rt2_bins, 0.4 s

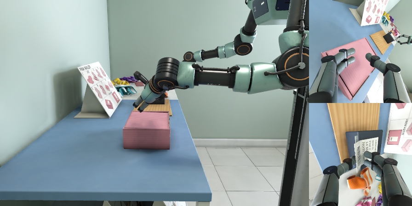R 545 -491 107, 60 13 -79, 77 16 62, 14, tips 0 -16 145, 12 16 146, -12 15 146. L 524 165 169, 49 -69 -53, -45 -73 52, 24, tips 0 21 145, 12 -20 147, -12 -20 146. Base. Camera 307 970 373, 21 -95 -24, -98 -21 0

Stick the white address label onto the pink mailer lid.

0 127 128 129 128 128 128 241 128 130 127 128 127 127 128 126 128 128 128 128 128 128 128 208 128 128 128 128 128 128 128 128 128 128 128 128
